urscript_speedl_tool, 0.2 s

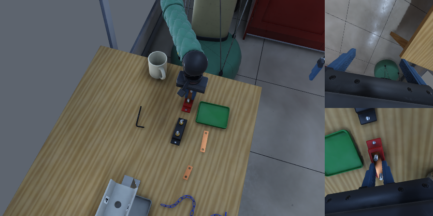R 112 981 616, 1 100 0, -95 1 31, 17. L 577 801 574, 0 100 0, -99 0 14, 110. Camera 1019, 0 87 49, 100 0 0

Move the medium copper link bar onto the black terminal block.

speedl(in_tool([-0.002, -0.004, -0.053, 0.00, 0.00, 0.00]), a=5) # right
rq_move(254) # right
speedl(in_tool([0.000, 0.000, 0.000, 0.00, 0.00, 0.00]), a=5) # left
rq_move(0) # left
